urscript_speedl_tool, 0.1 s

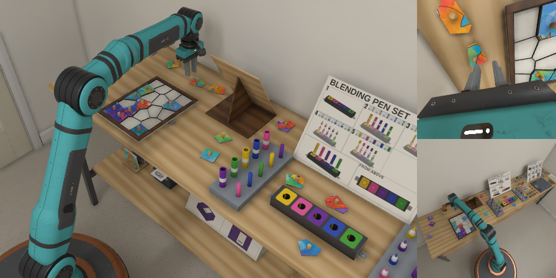R -76 1021 1449, -1 100 0, -67 -1 -74, 27. Base. Camera 1092, 0 69 72, 100 1 0

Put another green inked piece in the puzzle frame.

speedl(in_tool([0.010, -0.054, 0.038, 0.03, 0.00, 0.04]), a=5)
rq_move(193)
set_base([0.000, 0.000, 0.00])
